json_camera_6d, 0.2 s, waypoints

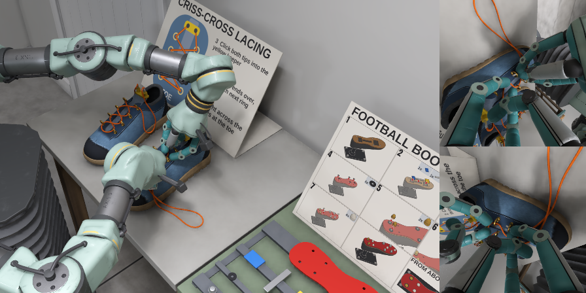R -151 51 1249, 9 6 99, -84 54 4, 7, tips 0 24 114, 5 1 144, -5 1 144. L -120 15 1244, -46 70 54, -45 34 -82, 21, tips 0 -28 100, 12 -7 147, -12 -7 146. Base. Camera 1000, 0 -72 -70
{"right": {"position": [-0.151, 0.051, 1.249], "rotation": [0.538, 0.838, -0.094, -0.839, 0.543, 0.040], "gripper": 0.007, "thumb": [0.000, 0.024, 0.114], "index": [0.005, 0.001, 0.144], "middle": [-0.005, 0.001, 0.144]}, "left": {"position": [-0.120, 0.015, 1.244], "rotation": [0.763, 0.628, -0.154, -0.449, 0.343, -0.825], "gripper": 0.021, "thumb": [0.000, -0.028, 0.100], "index": [0.012, -0.007, 0.147], "middle": [-0.012, -0.007, 0.146]}, "base": [0.000, 0.000, 0.000]}

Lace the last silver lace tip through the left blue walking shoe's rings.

{"right": {"position": [-0.150, 0.052, 1.250], "rotation": [0.652, 0.756, -0.059, -0.745, 0.653, 0.140], "gripper": 0.016, "thumb": [0.000, 0.024, 0.114], "index": [-0.012, -0.002, 0.134], "middle": [0.012, -0.002, 0.134]}, "left": {"position": [-0.119, 0.015, 1.244], "rotation": [0.763, 0.628, -0.154, -0.449, 0.343, -0.825], "gripper": 0.021, "thumb": [0.000, -0.028, 0.101], "index": [0.012, -0.008, 0.147], "middle": [-0.012, -0.007, 0.146]}, "base": [0.000, 0.000, 0.000]}
